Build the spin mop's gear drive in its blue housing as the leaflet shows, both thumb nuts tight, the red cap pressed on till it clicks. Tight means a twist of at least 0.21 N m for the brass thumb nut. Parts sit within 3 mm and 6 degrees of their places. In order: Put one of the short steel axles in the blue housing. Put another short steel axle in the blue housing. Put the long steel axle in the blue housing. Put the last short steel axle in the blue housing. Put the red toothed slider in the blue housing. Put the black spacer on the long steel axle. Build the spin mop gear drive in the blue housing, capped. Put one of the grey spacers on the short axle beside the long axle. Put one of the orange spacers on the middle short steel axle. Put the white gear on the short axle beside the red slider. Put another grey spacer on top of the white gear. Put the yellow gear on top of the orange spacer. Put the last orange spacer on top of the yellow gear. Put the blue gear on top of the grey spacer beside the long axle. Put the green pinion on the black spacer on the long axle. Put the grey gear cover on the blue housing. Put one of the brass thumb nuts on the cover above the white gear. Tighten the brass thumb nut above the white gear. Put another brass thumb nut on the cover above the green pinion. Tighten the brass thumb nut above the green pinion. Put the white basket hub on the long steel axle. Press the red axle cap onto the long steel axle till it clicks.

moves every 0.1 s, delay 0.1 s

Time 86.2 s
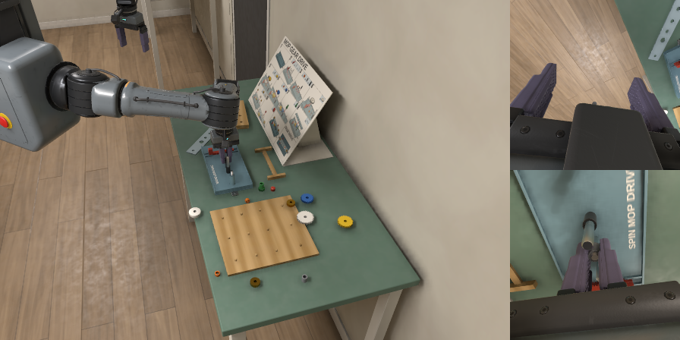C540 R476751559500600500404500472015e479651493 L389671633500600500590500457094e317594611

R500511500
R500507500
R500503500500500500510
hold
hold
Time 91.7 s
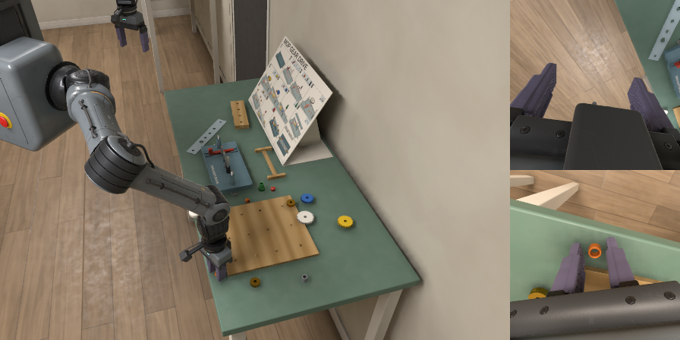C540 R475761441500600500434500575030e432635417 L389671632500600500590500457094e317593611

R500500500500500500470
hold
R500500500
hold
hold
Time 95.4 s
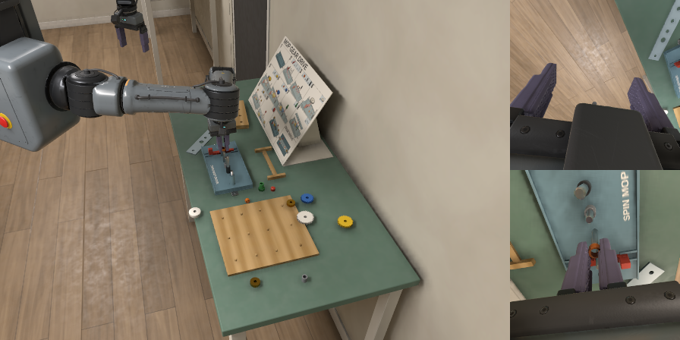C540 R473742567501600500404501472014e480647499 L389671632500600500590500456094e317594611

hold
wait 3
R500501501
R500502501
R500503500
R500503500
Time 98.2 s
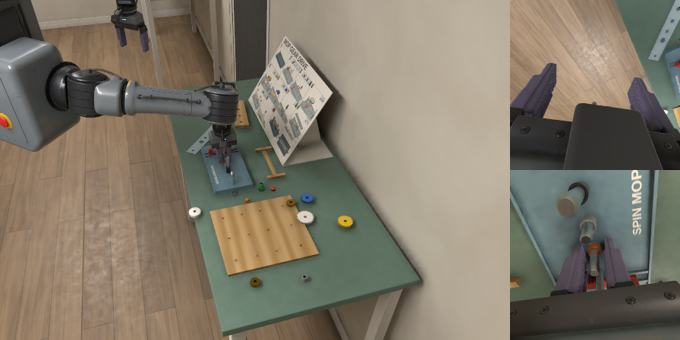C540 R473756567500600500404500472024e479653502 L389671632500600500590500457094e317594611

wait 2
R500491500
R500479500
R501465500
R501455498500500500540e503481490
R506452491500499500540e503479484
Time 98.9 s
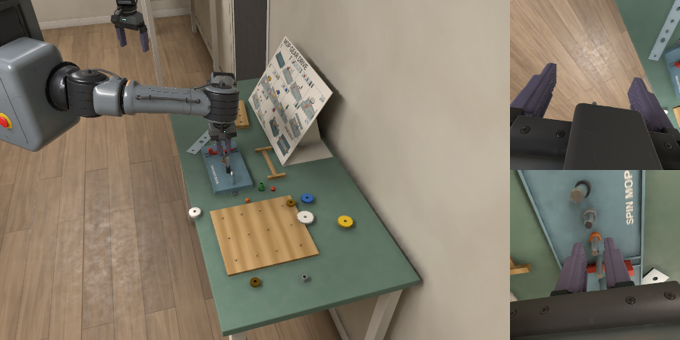C540 R473741567501600501404501472024e480647499 L389671633500600500590500457094e317594611

R513457483499499500540e502478478
R520472471499498501540e501483471
R526486463500497501532
R529498459500497500500
R530504458499497500500
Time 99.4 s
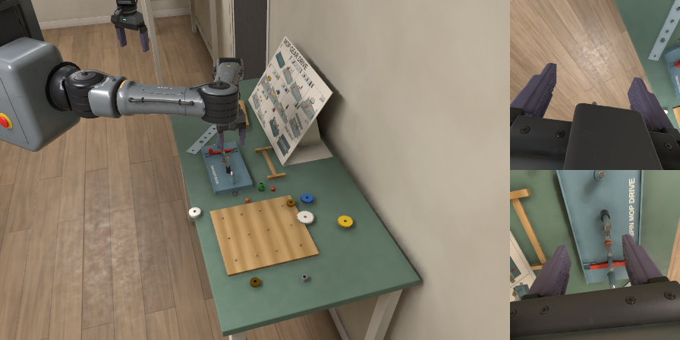C540 R485728551500600501405500468069e479640481 L389671632500600500590500456094e317594611

R530507459499497500500
R530507459500497500500
R530507458500497500500
R530507458500498499500
R530506459500498499500
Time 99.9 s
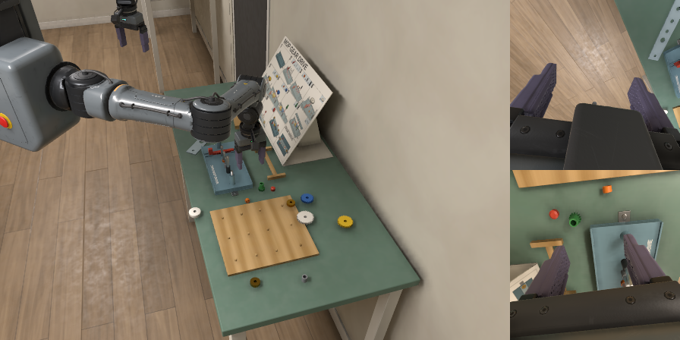C540 R502732528500600500407500463069e475640464 L389671632500600500590500457094e317594611

R530506458500497500500
R530507458500497500500
R530507459500497500500
R530506459500497499500
R530506458500497499500
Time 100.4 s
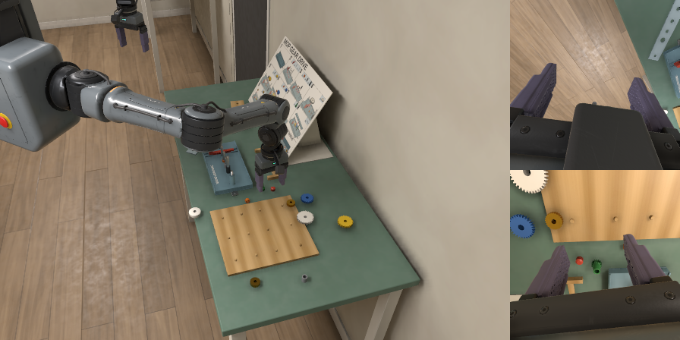C540 R519735505500600500409500458069e471639456 L389671633500600500590500457094e317594611

R530507458
R529507459500498500500
R529507460500497500500
R527509463499497499500
R519515475499498499500
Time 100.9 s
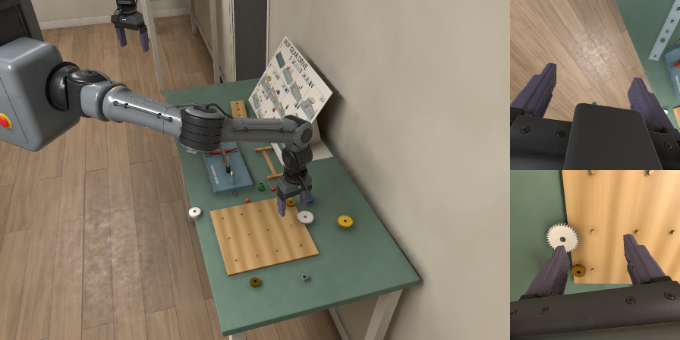C540 R535739482500600500412500453069e472640457 L389671632500600500590500457094e317594611

R509519487
R503515495
R501507499
hold
R500501501
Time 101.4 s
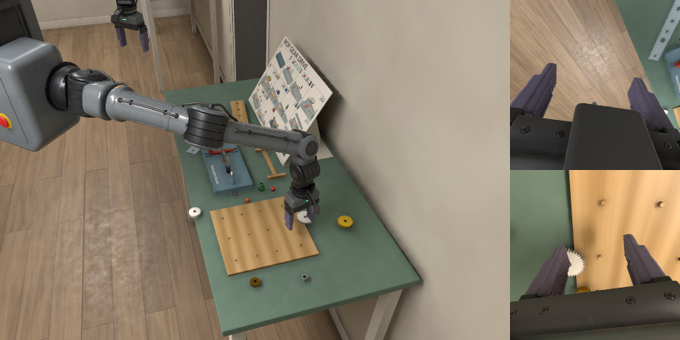C540 R538746479500600500412500452069e474642461 L389671632500600500590500457094e317594611

hold
R500500500
B500500501
B495495511
B488488528
B482481542
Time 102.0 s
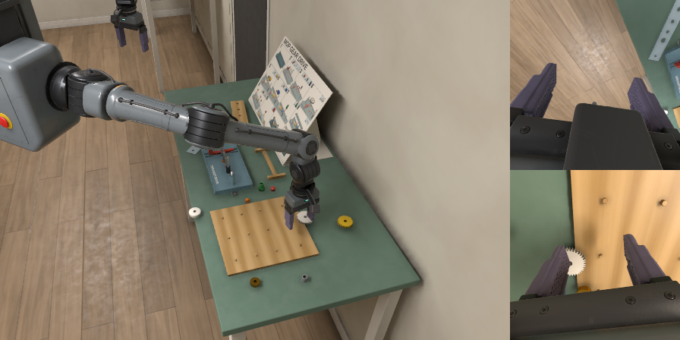C540 R539746482500600500413500450069e477642463 L386671632500600500591500459094e314594607

B481480544
B484484534
B492493517
hold
hold
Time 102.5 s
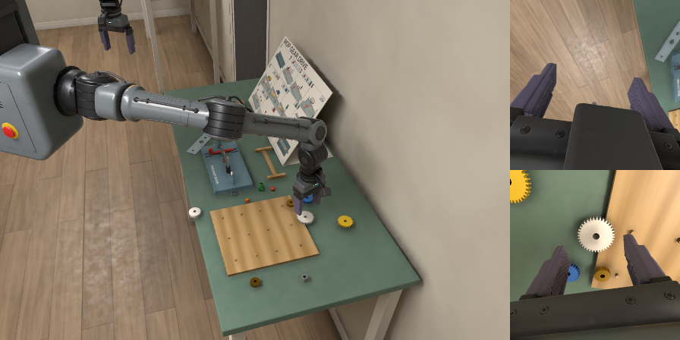C540 R545745495500600499420500440069e484642469 L376671627500600500595500470094e308594596

hold
hold
hold
hold
R500510499
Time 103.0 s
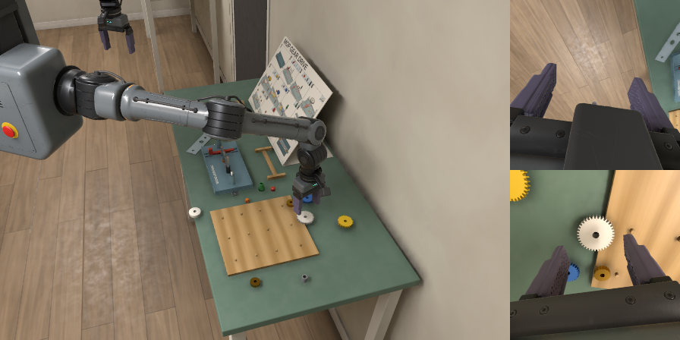C540 R545746496500600500419500441069e484642469 L376671627500600500595500469094e308594597

R499521499
R498526500
R499525500
R500517499
R500509500
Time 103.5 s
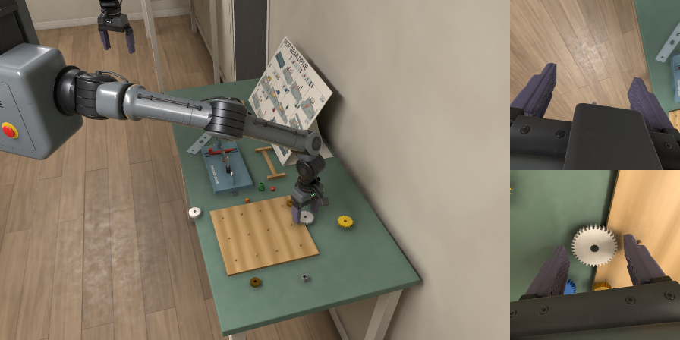C540 R544757495500600500420500441069e485646474 L376671627500600500595500469094e308594596

hold
hold
R501500500500500500460
R500500500500500500460
R500500500500500500460
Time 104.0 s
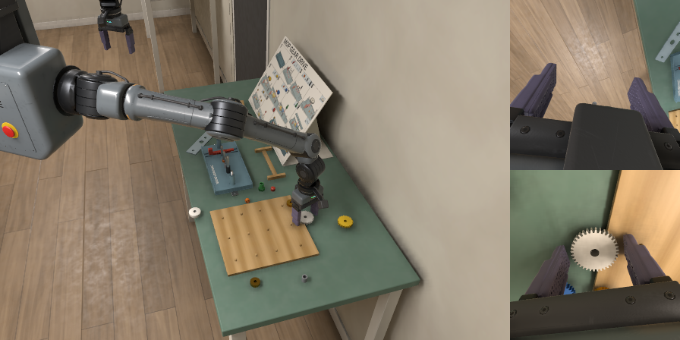C540 R544758495500600500419500441069e485646475 L376671627500600500595500469094e308594596

hold
hold
hold
R500500500500500500460
R500500500500500500460
R500500500500500500490
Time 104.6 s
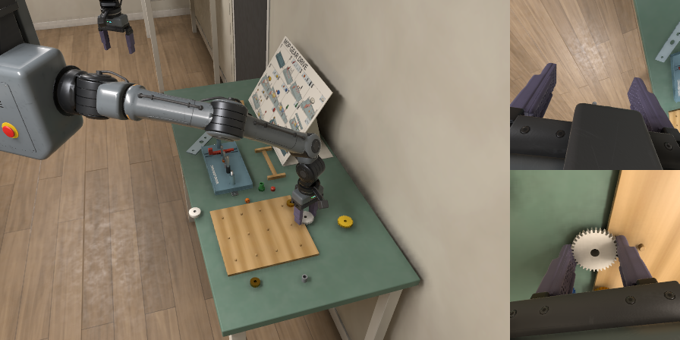C540 R544758495500600500419500441052e485646475 L376671627500600500595500469094e308594596

R500500500500500500490
R500500500500500500490
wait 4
R500490500
R498479502
R492468509
R484463517
R476471527
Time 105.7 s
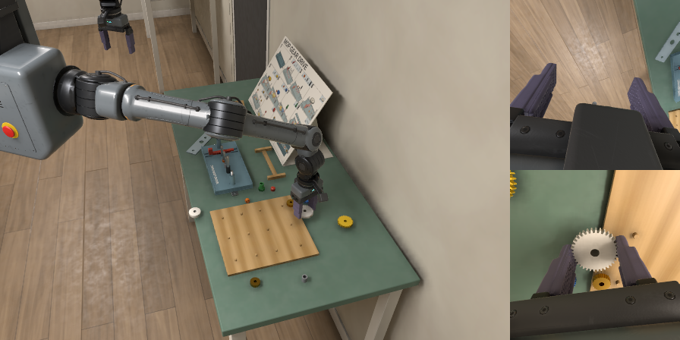C540 R542748498501600500419501441052e483641467 L376671627500600500595500469094e308594596

R469483534
R465491538
R465493538
R465494539
R465495539
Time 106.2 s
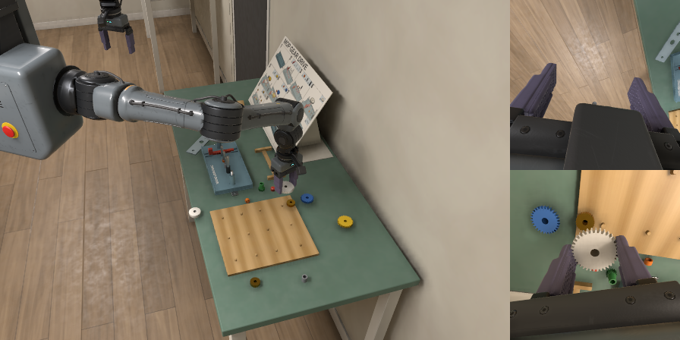C540 R524739517501600500419500441052e483639466 L376671627500600500595500469094e308594596

R465495539
R465495538
R466494539
R465494539
R465495538
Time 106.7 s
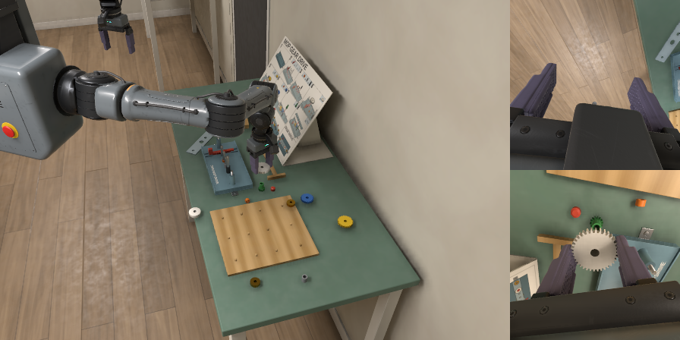C540 R505736539501600500419500441052e485642475 L376671627500600500595500469094e308594596

R465495538e505503528
R465494538e504500532
R466494539e502502534
R466495538
R466496537
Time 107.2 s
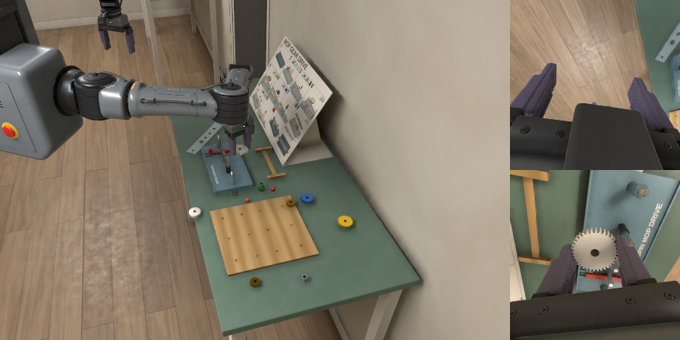C540 R485733560500600500419500441052e487643493 L376671627500600500595500469094e308594596

R467499536e497500539
R471505532e495500538
R481513521e496502524
R491520509
R497515502
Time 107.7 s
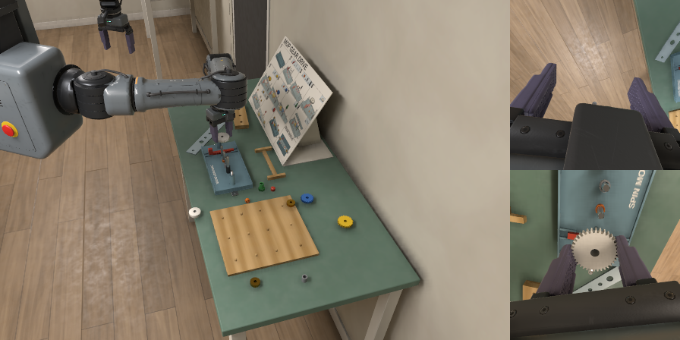C540 R471737576500600499419500441052e484645509 L376671627500600500595500469094e308594596

R500507501
hold
hold
R500500500
hold
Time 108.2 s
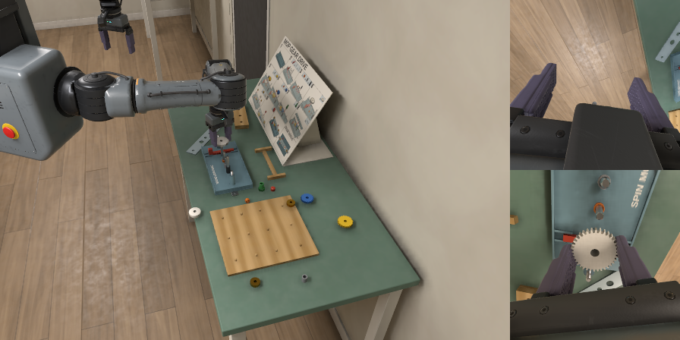C540 R470740576500600500419500441052e484646509 L376671627500600500595500469094e308594596

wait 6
R500502499
R501503499
R500504500
R500503501
R500503500
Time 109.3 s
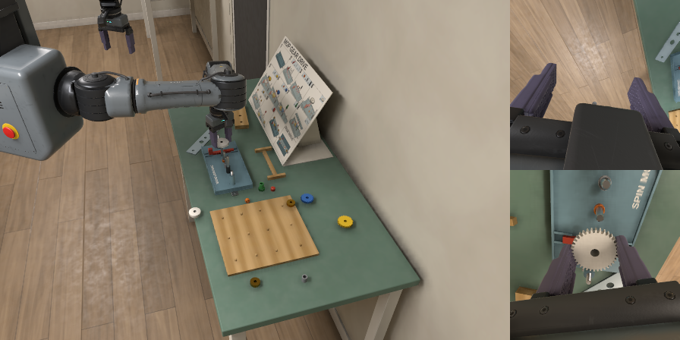C540 R471741576500600500419500441052e484646510 L376671627500600500595500469094e308594596

R500503500
R500503500
R500503500
R500502500
hold
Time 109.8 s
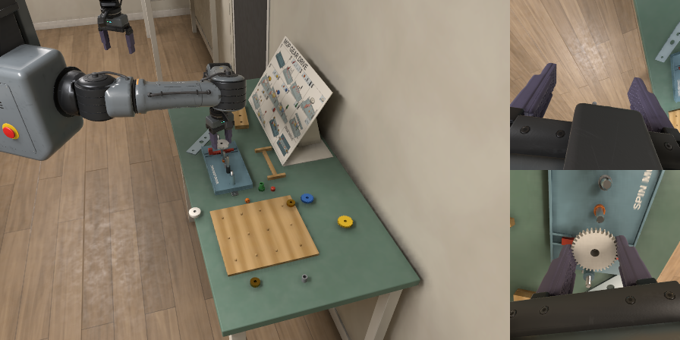C540 R471743576500600500419500441052e484647510 L376671627500600500595500469094e308594596

hold
R500505500
R500511500
R500517500
R500520500
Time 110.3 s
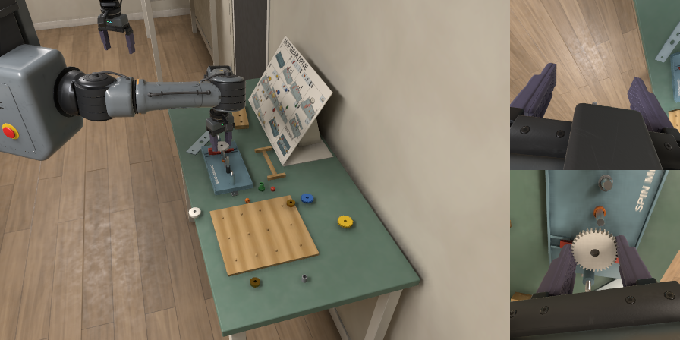C540 R471748576500600500419500441052e484649511 L376671627500600500595500469094e308594596

R500516500
R500511500
R500506500
R500503499500500500510
hold
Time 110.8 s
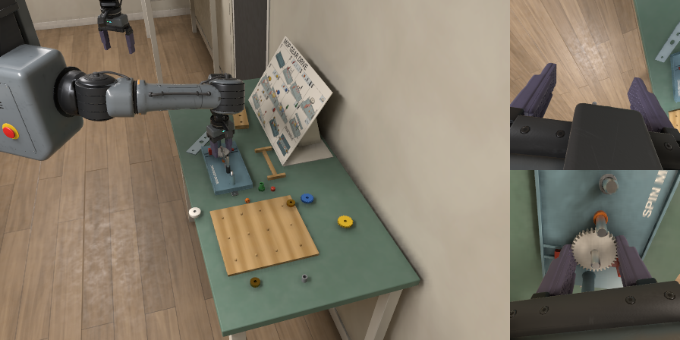C540 R471753576500600500419500441052e483651512 L376671627500600500595500469094e308594596

hold
hold
R500500500
hold
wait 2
R500490500
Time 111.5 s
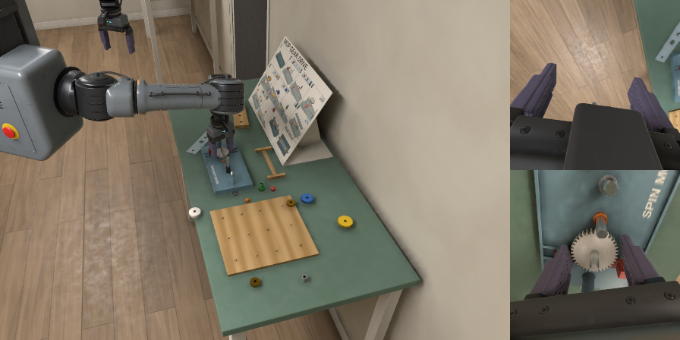C540 R471753576500600500419500441062e483651512 L376671627500600500595500469094e308594596

R500477500
R501462499
R503452496500500500468
R509454484499500499500e505478479
R514463471e506475470
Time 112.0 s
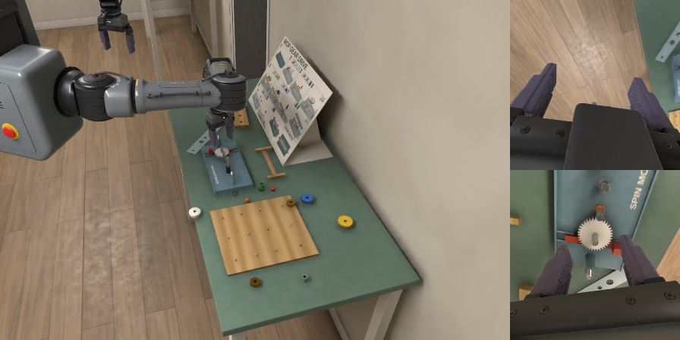C540 R472733573501600500419501441062e485643505 L376671627500600500595500469094e308593597

R519479460498499499500e505482461
R522494453e502496455
R522501451498499499500e500502454
R524504450498499499500
R524506451498499499500
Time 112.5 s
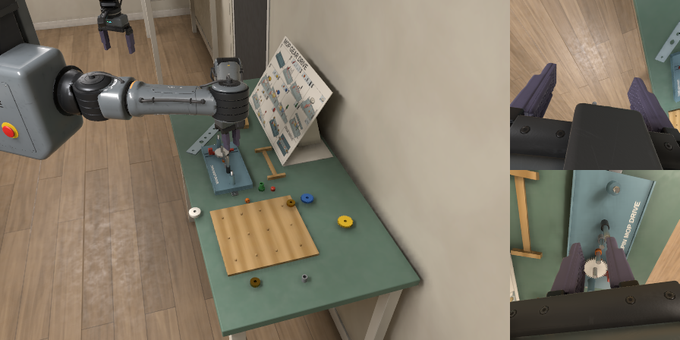C540 R484728548503600497421500439030e486639480 L376671627500600500595500469094e308594597

R524506451498499499500
R523506451498499498500
R524505451498499498500
R524506451498500499500
R524506451498500499500e486495466
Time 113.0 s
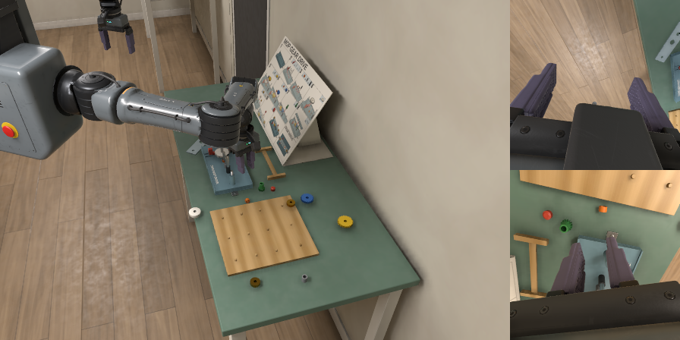C540 R498731520505600494421500438030e480640458 L376671627500600500595500469094e308594597

R524505450498499498500e486486470 Le500499499
R524505451498499498500e486481475
R524505451498499498500e486485477
R524504452
R524505451499499499500
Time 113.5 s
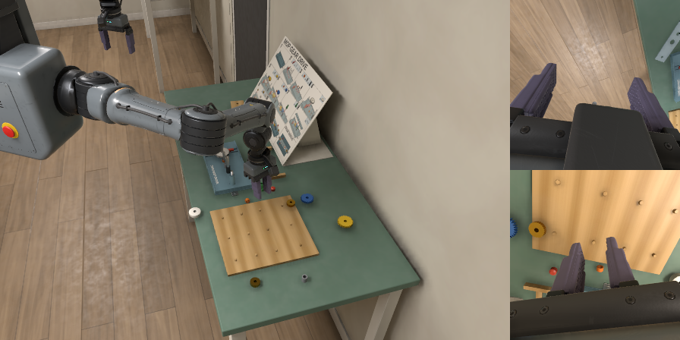C540 R511734493508599491423500437030e472633443 L376671627500600500595500469094e308593596

R524506450498499498500
R523506451498499498500
R523505452498499498500
R524505451e494498493
R524505450498500498500e495500494
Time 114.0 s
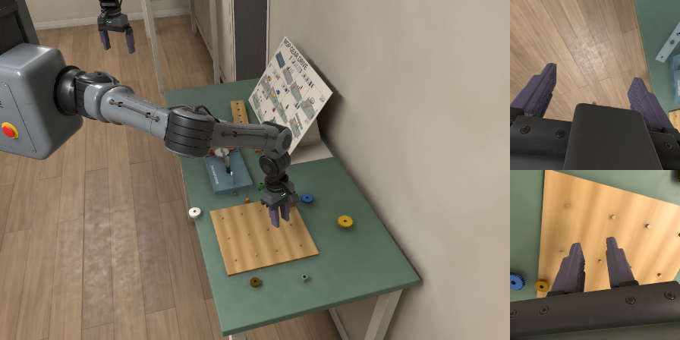C540 R525737465510599488424500435030e467629437 L376671627500600500595500469094e308593596

R524505451498499498500e497501496
R523505452
R523505452499499498500
R522507455498499498500
R516514467
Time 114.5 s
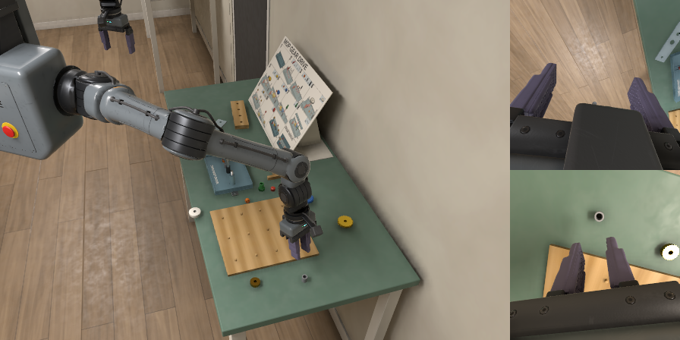C540 R538741439513598485425500434030e468631438 L376671627500600500595500469094e308593596

R509519482499500499500
R504515493
R501508499
R500503501
hold
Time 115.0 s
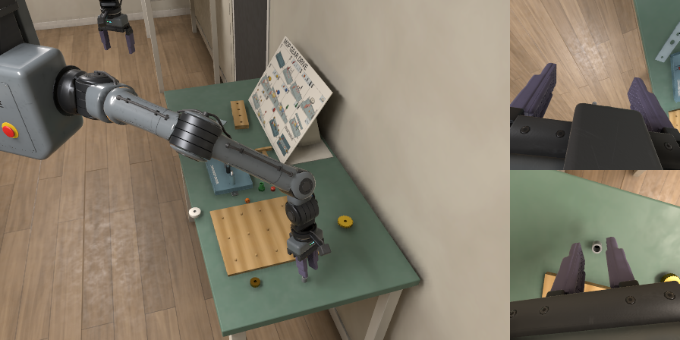C540 R540747434514598484425500434030e470634441 L376671627500600500595500469094e308593596

hold
hold
R499510501
R499521502
R499526503
R499525502
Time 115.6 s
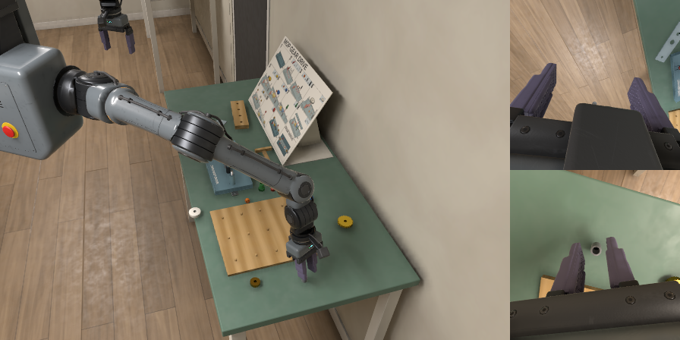C540 R540753435514598484425500434030e473638444 L376671627500600500595500469094e308593596

R500517500
R500508500e502508501
Re500504498
hold
hold
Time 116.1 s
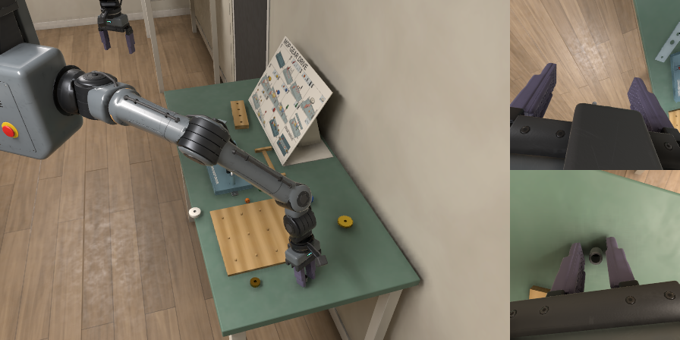C540 R540759434514598484425500434030e474641446 L376671627500600500595500469094e308593596

R500500500500500500470
hold
hold
hold
hold
hold
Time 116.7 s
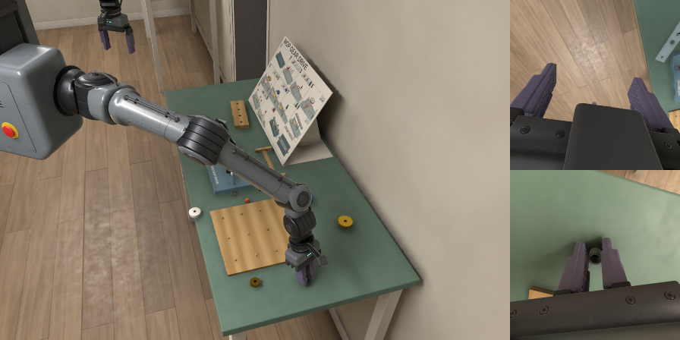C540 R540759434514598484425500434015e474641446 L376671627500600500595500469094e308593596

hold
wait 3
R500491501
R499479503
R494469510
R489464522
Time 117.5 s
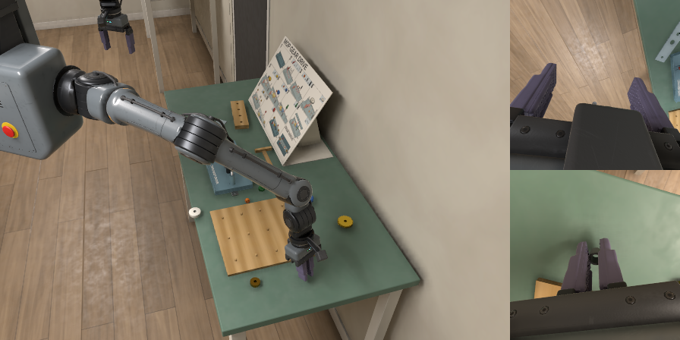C540 R539751437514598484425500434015e471636441 L376671627500600500595500469094e308593596

R484472534500501500500
R480484543
R477493548e497498497
R476495548500501501500e500502500
R477495548e504504504
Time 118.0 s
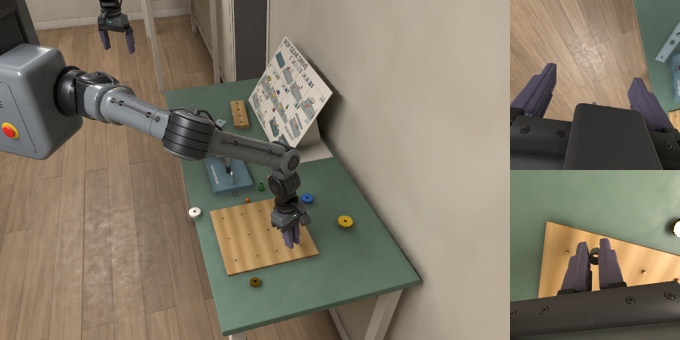C540 R528742460514598484424500435015e468631437 L376671627500600500595500469094e308594596

R478495548
R477496548500501500500
R477496547
R477495547501501501500
R477495547501501501500
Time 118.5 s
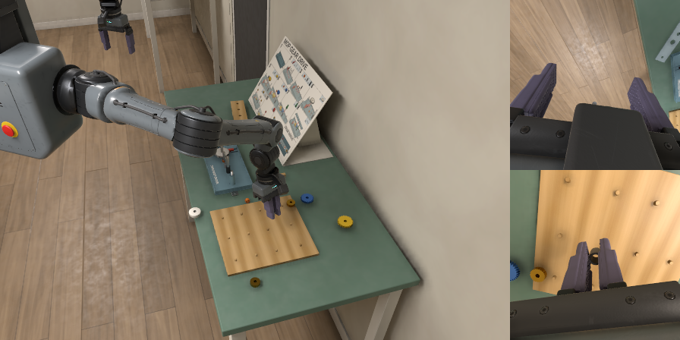C540 R515739486514598484423500436015e473633444 L376671627500600500595500469094e308593596

R477495547500501500500
R478496547
R478496548500501501500e516512531
R477495548
R477494547500501500500
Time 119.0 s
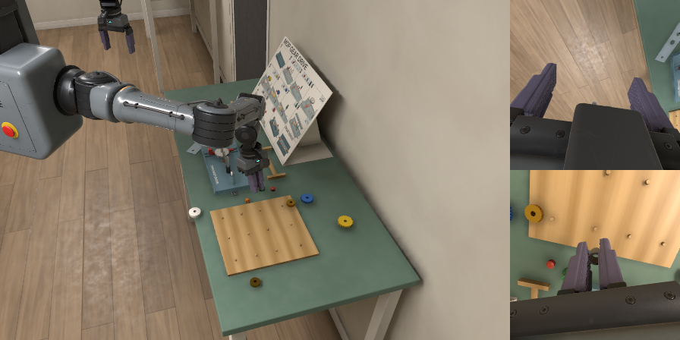C540 R502736512513598484422500438015e481638459 L376671627500600500595500469094e308593596

R479495544
R485497532
R490499519
R493500512
R494499512
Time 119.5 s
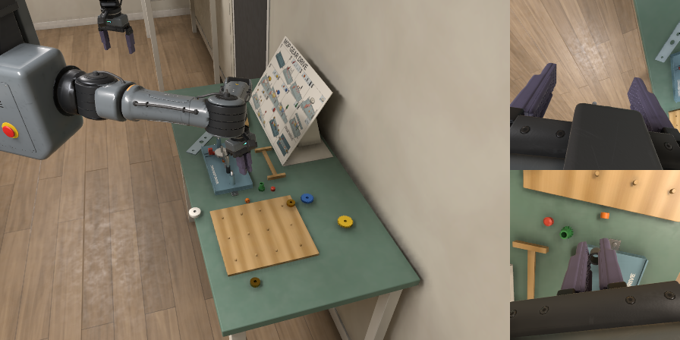C540 R494735528514598484421500438015e485641472 L376671627500600500595500469094e308593596

R495498513e503500512
R495498512500501500500e503499512
R494499512e503494515 Le500499500
R491499518e504493521
R485495533e504490537 Le500500499
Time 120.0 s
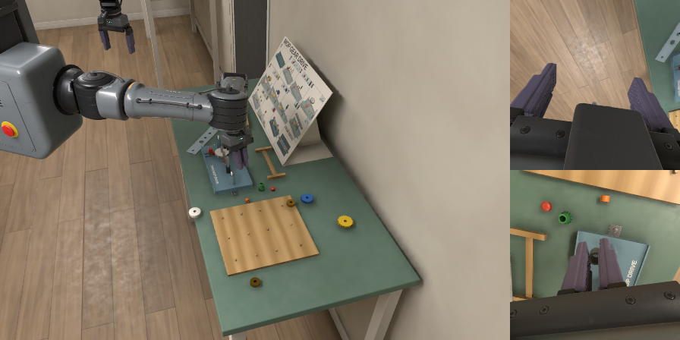C540 R490734536513598484421500439015e486640481 L376671627500600500595500469094e308593596

R480494544500501500500
R477495547
R476496547e495487554 Le500501500
R477495548500501501500e491484554
R479497546e488484550
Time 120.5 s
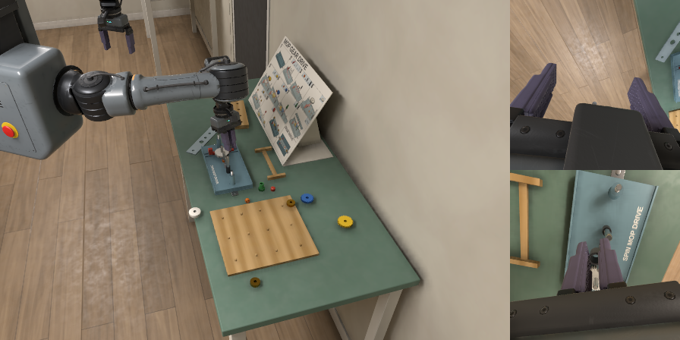C540 R478731561513598483420500440015e484633509 L376671627500600500595500469094e308593596

R481508538
R486517529
R492522516
R497521507
R499514501
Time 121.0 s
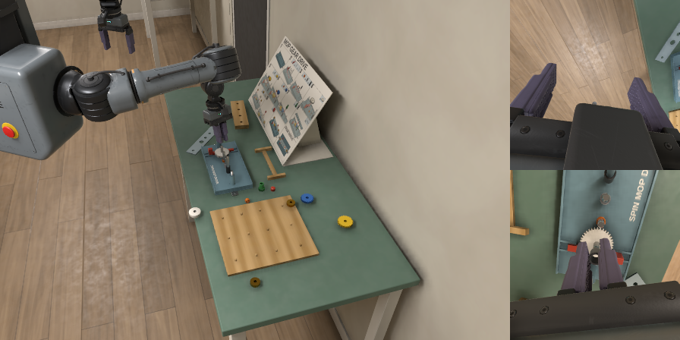C540 R472739574512598483420500440015e479635526 L376671627500600500595500469094e308593596

R500506500
hold
hold
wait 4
R500502501
R500504501
